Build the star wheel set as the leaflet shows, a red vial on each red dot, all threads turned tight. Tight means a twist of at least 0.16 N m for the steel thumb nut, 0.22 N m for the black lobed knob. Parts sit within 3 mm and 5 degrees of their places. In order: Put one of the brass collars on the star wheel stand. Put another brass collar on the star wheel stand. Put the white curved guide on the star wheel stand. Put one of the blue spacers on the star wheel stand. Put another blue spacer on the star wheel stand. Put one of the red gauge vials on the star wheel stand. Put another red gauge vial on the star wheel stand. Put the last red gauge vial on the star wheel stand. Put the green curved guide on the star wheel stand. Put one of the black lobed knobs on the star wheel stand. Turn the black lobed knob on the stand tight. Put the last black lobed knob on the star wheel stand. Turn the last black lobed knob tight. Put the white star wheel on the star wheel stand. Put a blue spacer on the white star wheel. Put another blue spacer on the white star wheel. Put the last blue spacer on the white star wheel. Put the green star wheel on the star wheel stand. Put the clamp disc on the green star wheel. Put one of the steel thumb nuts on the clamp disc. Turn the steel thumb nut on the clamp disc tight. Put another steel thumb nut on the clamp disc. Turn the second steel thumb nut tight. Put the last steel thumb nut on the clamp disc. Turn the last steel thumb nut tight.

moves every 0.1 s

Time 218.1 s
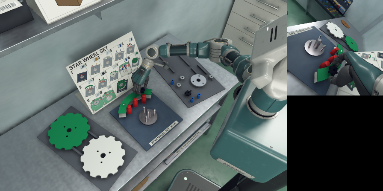C554 R497740431499600501436500423041t515519625i524575626m506575626r490540566l478539559e589672435

R501499498500512501500
R501499499500514501500
R501500499500513500500e510496502
R500500498500508500500
hold
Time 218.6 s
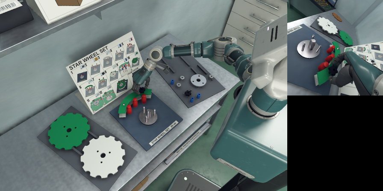C554 R497740431498600501422499437041t515519625i524575626m506575626r490540566l478539559e594671436

hold
Rt500504500i500495500m500496500
Rt500509500i500489500m500491500
Rt500512500i500487500m500487500
Rt500506500i499497499m500495500
Rt501518494i498490496m500494496r500500498l500500499
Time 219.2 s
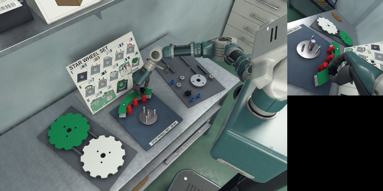C554 R497740431498600501423499437031t515523626i525568627m507568627r490540566l478539559e594671436

Rt503534487i497483494m499487493r500500497l501500497
R501499499500502500500t505543480i497477492m499481491r500500497
R500498498500509500500t505541481r500500497l501501497
R500498498500516500500t505542481i497475491m499479491r500500497
R500498499500520500500r500500497l501501498
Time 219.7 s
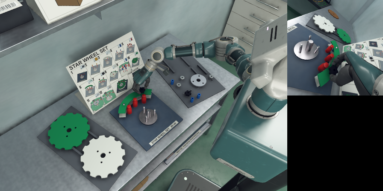C554 R497740431499600501415499447028t513526624i525568626m507569625r490540562l479540556e596670436

R500499499500520500500r500500497l500500498
R501499499501520500500t508542480l500500498
R501499499501521500500t509542480i495477492r500501497l500500498
R501499499500521500500
R501498499500520500500
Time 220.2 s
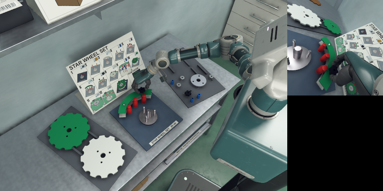C554 R497740431499600501402499481028t513526624i524568626m507569625r490541558l479540552e601669437

R500498499500520500500t509542480r500501499l500501499
R500499499500521500500
R500498499500521500500
R500499499500521500500t509542480i497476491r499501499l500501499
R500499499500521500500
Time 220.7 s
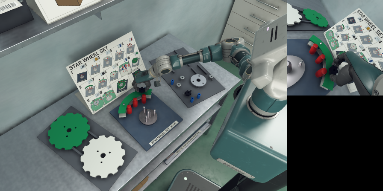C554 R497740431499600501402499517028t513526624i524568626m507569625r490542557l478541551e603672435

R501498498501521500500
R500499498501520500500e496509496
R500499498500520500500
R501498498500521500500t511542480m498478490r500501500
R501499498500521500500
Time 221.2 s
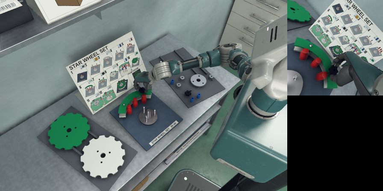C554 R497740431499600501414499552027t512526624i525567626m506570625r490542556l478542551e601678432

R500499498500521500500
R499498498500521499500t513541480i494476491m501482492
R499498498500521499500
R499498498500519500500
R499498498500511500500
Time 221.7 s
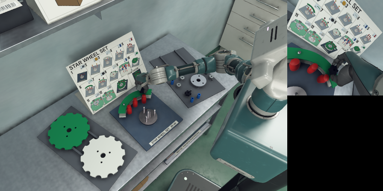C554 R498740431500600501439499579025t511527624i524567626m505567624r490543556l478542551e596684428

R499498498500504500500t515542480i497475491
hold
hold
R499498497500508500500
R499498497500517500500e487506495
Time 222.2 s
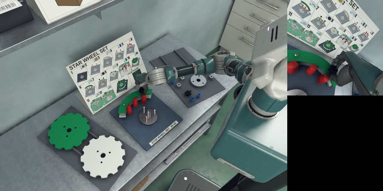C554 R498740432500600501442499582025t512527624i526567626m505566624r490543556l478542551e595686427

R498499497500520500500t516542479i494475490m500483493
R498499497500520500500
R499498497500521500500
R498499498499521500500t518542479
R498499498499521499500
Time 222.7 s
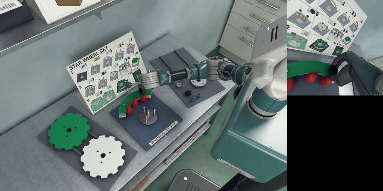C554 R498740431500600501478499597024t510527624i525567626m506566624r490543556l478542551e587691423

R498499498500521499500
R498499498500521500500t520542479i495474490
R498499498500521500500
R498499498499522500500e480504490
R498499498499520500500
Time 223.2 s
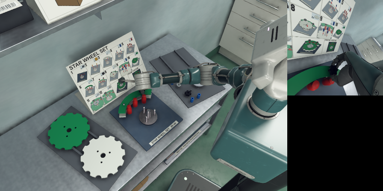C554 R498740431501600500514500599024t508527624i526566626m506566625r490543556l478542551e578694417

R498499498500513500500
R498499498500506500500
Rt522542479i494474489m499482492
hold
Rt517532488i495480493m499486495
Rt507512498i498493499m500495499
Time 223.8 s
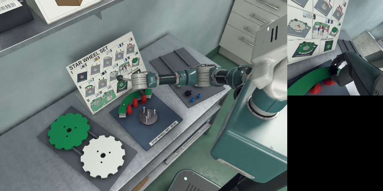C554 R498740431501600500524500597024t506528623i526566625m506566625r490543556l478542551e575695416

Rt500499500i500501500m500501500
Rt501499500i500502500
Rt502498500i500502500m500501500
R500499498t502498500i500502500m500501500
Rt503494500i500505500m500505500r500499501l500499501
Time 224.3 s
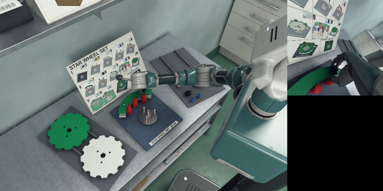C554 R497740431501600500525500597031t506524623i526570626m506570625r490543556l478542551e575695416

Rt506491500i499508499m500509499r500500503
Rt506495501i498505500m500509500r500500504l501498505
Rt505498501i498502500m500503500r500499503l501499503
R501498499t503499501i498502500m500501501r500497504l501499503
R502493499m500498500r500498504l501499505
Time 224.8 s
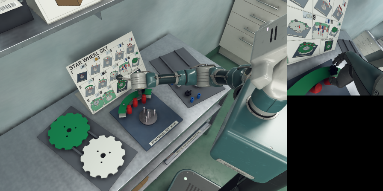C554 R497739430501600499525500597045t514517624i524576626m506578625r490540562l479539555e575695416

R505487499500498500500t501499500m500499500r500499505
R517486500500492500500r500500502l500500503
R531489502500487500500t501500500r500500502
R540494503500484500500
R542497503500482500500e554483520
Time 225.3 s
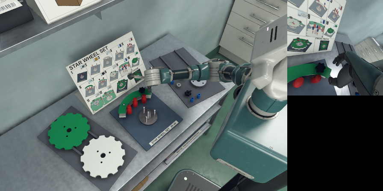C554 R511734432500600500506500600046t515517624i523577625m506577625r490540566l478539559e589692422

R542500503500482500500
R543500503500482500500
R543501503500482500500
R542501503500482500500
R541502503500482500500
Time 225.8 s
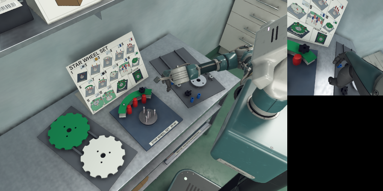C554 R533736435500600501474499596046t515517625i523577625m506577625r490540566l478539559e619677430

R541503503500482500500
R542504503500482499500
R542506502500482500500
R542510502500483500500
R540513502500483500500
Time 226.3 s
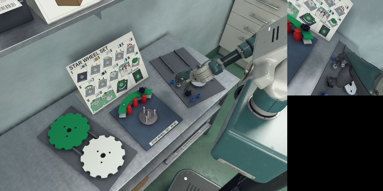C554 R555740438500600502444499583046t515517625i523577625m506577625r490540566l478539559e637648432

R535519503500484500500
R527523502499487500500
R516522500499492500500
R506516499
R501508498
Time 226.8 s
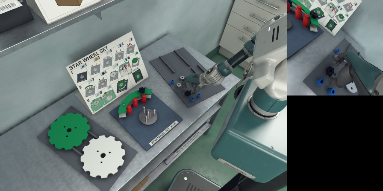C554 R565750439500600501431499573046t515517625i523577625m506577625r490540566l478539559e639641432

R500502499
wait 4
R499499499
hold
R499499499
hold
hold
hold
R500504500
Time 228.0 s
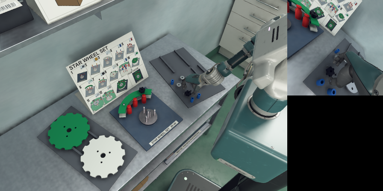C554 R565750439500600501432499573046t515517625i523577625m506577625r490540566l478539559e639642432

R500508500501499500500
R500512499
R500513499
R500510499
R500506499
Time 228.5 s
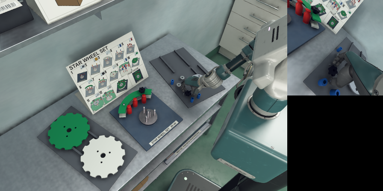C554 R565756439500600502431498572046t515517625i523577625m506577625r490540566l478539559e639647431

R500503499
hold
hold
Rt500503500i500497500m500497500
Rt500509500i500492500m500492500
Rt500502500i500499500m500499500
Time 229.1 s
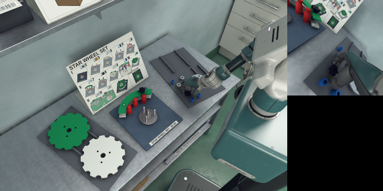C554 R565757439500600502431498572039t515520625i523574625m506574625r490540566l478539559e639648431

Rt501508498i500496499m500496499r500500499l500500499
Rt500503500i500496500m500496500r501500500l501500500
Rt500503500r500500501
Rt500501500i500501500m500501500r500500501
Rt501510498i500498499m500498499r500500498l500500499
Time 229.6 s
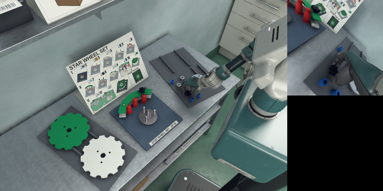C554 R565756439500600502431498572032t515523624i524571626m506570625r490540566l479539559e639648431

Rt501517495i499494498m500494497r500500497l500500497
Rt501518495i499491498m500491497r500500497
Rt501518495i499490498m499490497r500500497l501500497
Rr500500497
Rr500500497l501501498
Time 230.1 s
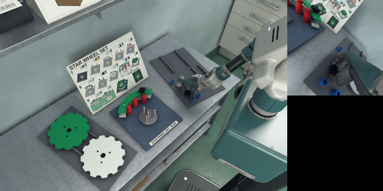C554 R565757439500600502431498572029t515526624i524571625m506570625r490540562l479539556e639648431

Rr500500497l500500498
hold
R500498498r500501497l500500498
R500491498
R499483499500499500500
R492473497500494500500r499501499l500501499
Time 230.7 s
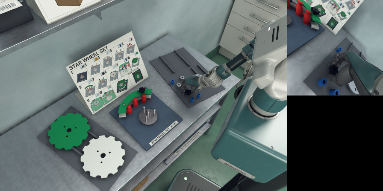C554 R565753439500600502431498572029t515526624i523571625m506570625r491541558l479540552e639645432

R483468494500489500500
R475471491500485500500
R470478490500482500500r500501499l500501499
R468484489500482500500
R468488489500482500500
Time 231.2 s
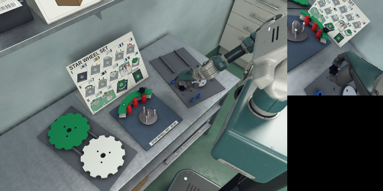C554 R552740435500600502414499551029t515526624i523571625m506570625r490542556l478541551e639641432

R469491489500482500500
R468492490500481501500
R468493490500481501500
R468494489500482500500e486519504
R468495489500482500500e482521504
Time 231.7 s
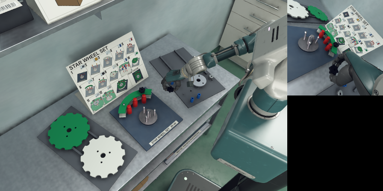C554 R535736430499600501402499520029t515526624i523571625m506570625r490542556l478541551e634652433

R467495489501482500500e481521504
R469496488500482500500
R469496488500481500500
R469496489500481501500
R468497489500482501500
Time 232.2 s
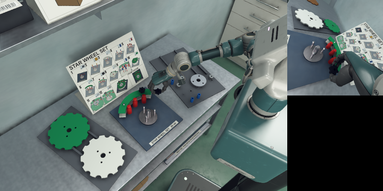C554 R518734424499600501401499486029t515526624i523571625m506570625r490542556l478541551e622663435

R469498489500482500500
R469498489500482500500
R469498489500482501500
R469498488501482501500
R469498488501481501500
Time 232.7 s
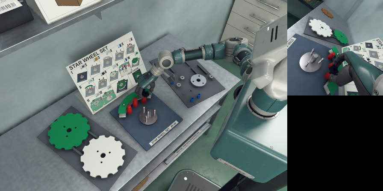C554 R501733419498600501411498455029t515526624i523571625m506570625r490542556l478541551e604672435

R468499489500482500500
R468499489500482500500
R468499489500482500500
R469499489500482500500
R470501489500482500500
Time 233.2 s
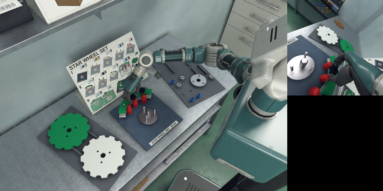C554 R484733413498600500431498428029t515526624i523570625m506570625r490542556l478541551e582677431

R472503490501484501500
R475505491501486501500
R484507494500491500500
R493508496500495500500
R499505498
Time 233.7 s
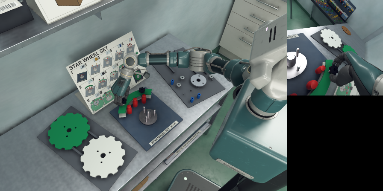C554 R473736409498600499448498414029t515526624i523570625m506570625r490542556l478541551e566678425

R500502499
R500500499
hold
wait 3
R501499498
hold
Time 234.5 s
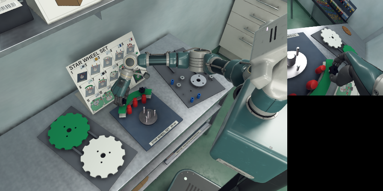C554 R473736409498600500448498414029t515526624i523570625m506570625r490542556l478541551e565679425

hold
hold
R501502499
R501504499
R501504499
R501503499
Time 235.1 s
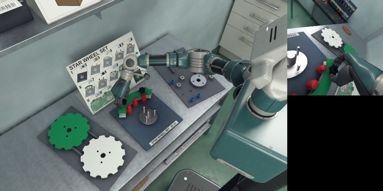C554 R473738409498600500448498414029t515526624i523570625m506570625r490542556l478541551e566679425

R501503498
R500503498
R500502499
hold
hold
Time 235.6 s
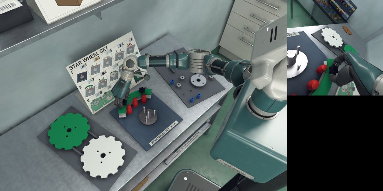C554 R473739409497600499448498414029t515526624i524571625m506570625r490542556l478541551e565680424

R501500499500508500500e506498504
R501500499500516500500
R501500499500519500500
R501500499500520500500
R501500499501520500500
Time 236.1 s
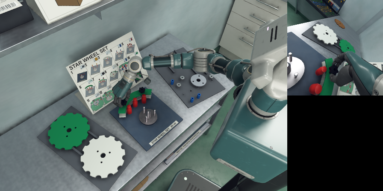C554 R473739409498600499429498430029t515526624i524570625m506570625r490542556l478541551e572680427

R501500499501520500500
R501500499500520500500
R501500499500518500500t501513497i499493499m500493498r500501500
R500500499500512500500t500504499i500497499m500498499
Rt500499500i500501500m500501500r500499500
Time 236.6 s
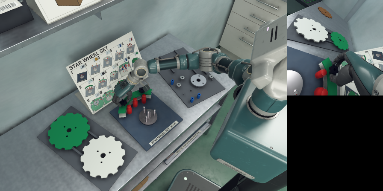C554 R473739409497600500410498456030t515526624i524571625m506571625r490543556l478541551e577680428

Rt500499500m500501500r500499500
Rt500499500i500502500m500502500
Rt500498500i500502500m500502500
Rt500497500i500503500m500503500
Rt500496500i500502500m500501500r500500501l500500501
Ri500501500m500501500r500500503l500499503
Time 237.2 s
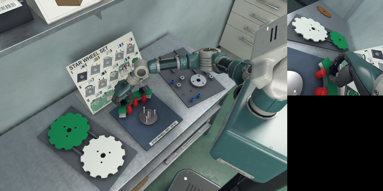C554 R473739410498600500410498457038t515522624i524575625m506575625r490542556l478541551e578680428

Rt500497500r500499504
R500499498500499500500r500499507l501498505
R499499499500496501500l500499504
R498498501500492501500r500500504l500500503
R497497502500489501500r500500502l500500502
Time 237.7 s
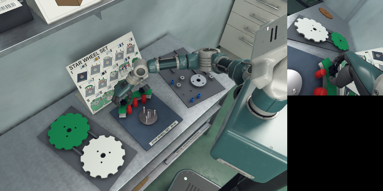C554 R473739410497600500413497451041t514519624i524575625m506575625r490541564l478539557e577680428

R495497501499487502500
R495497501499487502500r500500501l501500502
R495497501499488501500
R492498501
R489499501500497500500
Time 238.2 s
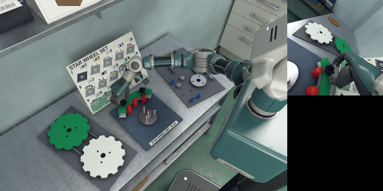C554 R470738411495600498424495435041t514519624i524575625m506575625r490541566l479539559e571680426

R493499497
R499499494
R503500495
hold
hold
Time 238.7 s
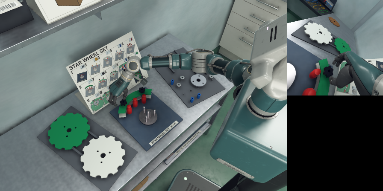C554 R468738410495600498425495434042t514518624i524575625m506575625r490541566l479539559e569680425

R500499498t502500501
hold
hold
R506500493
R511500488
R512500484t503502500e511499505
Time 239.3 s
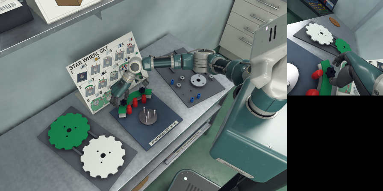C554 R471738408495600498425495434045t512515625i524575625m506575625r490541566l479539559e571681426

R508500482t505504500e506500503
R500499481t506506499
R493500482t505508499
R487499485t503510499
R484499491t499511499
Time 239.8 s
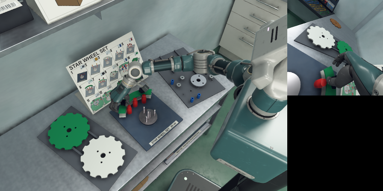C554 R469738400495600498425495434044t522516624i524575625m506575625r490541566l479539559e571681426

R482498498t496510499
R483499506t494506499
R488500513t492502500
R494500516t492498500
R502500517t493495501
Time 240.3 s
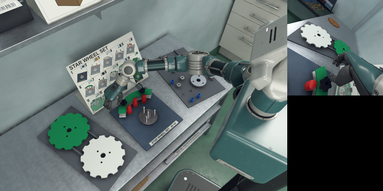C554 R463738404495600498425495434032t515528623i524575625m506575625r490541566l479539559e564681423

R508500516t495492501
R514501512t497490501
R517501507t500489501
R518501499t503489501
R517500493t505492501
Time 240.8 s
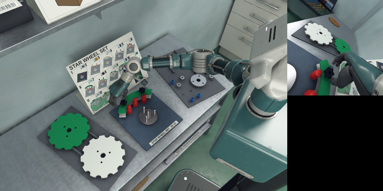C554 R469738409495600498425494434044t508516624i524575625m506575625r490541566l479539559e570680426

R513500487500501500500t507495501
R507500483t508499501
R500500482t508502501
R494501483t506506500
R488500486t504509500e487499495
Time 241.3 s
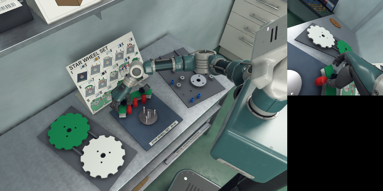C554 R471738401495600498424495435051t519509625i524575625m506575625r490541566l479539559e572682426

R484500491t501511500
R482499498t498512499
R483499505t494511499
R487499513
R494500517t491501500
